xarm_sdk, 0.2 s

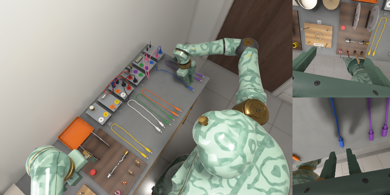R 401 -369 61, -47 -1 -88, 2 -100 0, 24. L 416 329 314, 0 0 -100, 0 -100 0, 110. Base. Camera 215 219 974, 30 -34 -89, -74 -67 0
right.set_servo_cartesian([400.6, -369.1, 61.4, 180.0, 28.0, 1.3])
right.set_gripper_position(189)
left.set_servo_cartesian([416.4, 328.6, 313.8, -180.0, 0.0, 0.1])
left.set_gripper_position(850)
base.move(0.0, 0.0, 0.0)

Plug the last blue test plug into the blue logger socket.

right.set_servo_cartesian([397.2, -368.4, 57.4, 179.7, 30.5, 0.5])
left.set_servo_cartesian([416.2, 328.6, 313.9, -180.0, -0.1, 0.1])
